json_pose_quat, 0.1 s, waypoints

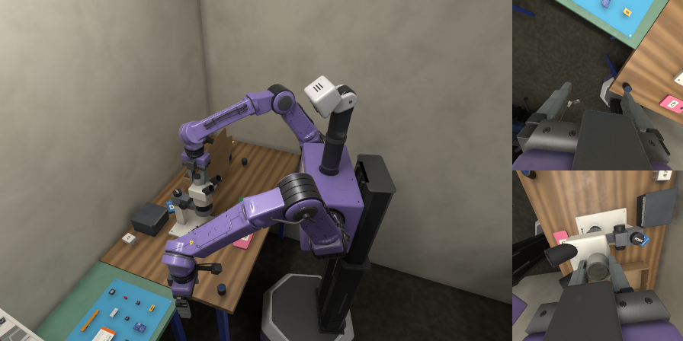R 528 -49 313, 1 1 -100, 96 -27 0, 40. L 471 380 227, 0 0 -100, 0 -100 0, 94. Base. Camera 262 822 1084, 4 -77 -63, -100 -6 2
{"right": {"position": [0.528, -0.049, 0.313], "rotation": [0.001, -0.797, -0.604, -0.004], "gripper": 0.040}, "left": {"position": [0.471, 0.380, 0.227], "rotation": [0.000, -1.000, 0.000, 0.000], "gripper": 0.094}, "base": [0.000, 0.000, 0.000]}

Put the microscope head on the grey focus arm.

{"right": {"position": [0.526, -0.048, 0.304], "rotation": [0.003, -0.798, -0.603, -0.003], "gripper": 0.029}}
